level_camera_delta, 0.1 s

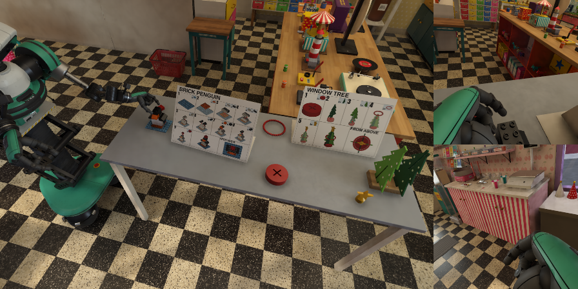R -530 593 446, 72 69 6, 9 -1 -100, 30, tips 16 16 124, 15 78 125, 6 44 74, -10 40 66, -21 39 60. L -331 807 965, 67 71 -21, -29 -1 -96, 42, tips 16 -7 124, 15 -86 126, 7 -43 73, -10 -41 63, -22 -39 58. Base. Camera 929, 1 75 66, 100 -1 0

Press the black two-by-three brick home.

R500500500500500500499t500500500i500500500m500500499r500500499l500500500 L500487497498500503499t499499500i500501500m500499502r500500502l500500501 B500500500
